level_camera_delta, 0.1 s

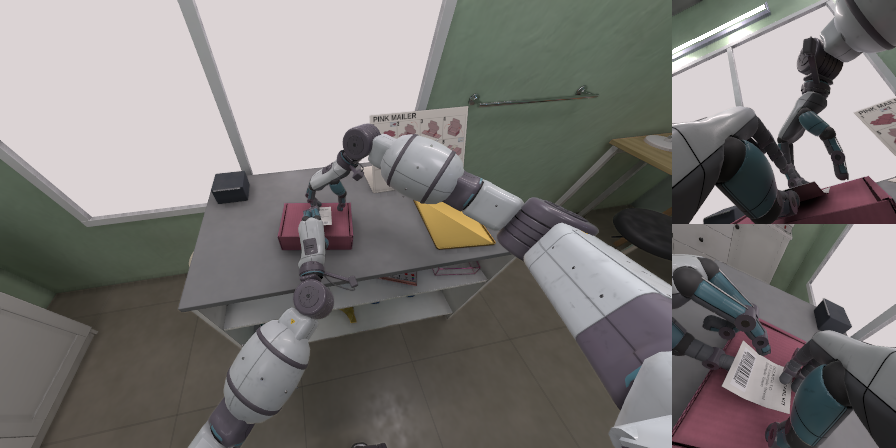R -26 534 552, 10 99 -2, -98 10 16, 58, tips 22 19 153, 30 98 155, 6 97 155. L -58 515 469, -1 44 90, 22 88 -43, 20, tips 22 -29 153, 23 -86 155, 9 -54 92. Base. Head -8 49. Camera 634, 0 75 66, 100 0 0

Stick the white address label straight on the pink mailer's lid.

R502509501499500497502t500500500i499500500m500505501 L499502502500500500501t499500500i500500500m500500500 B500500500
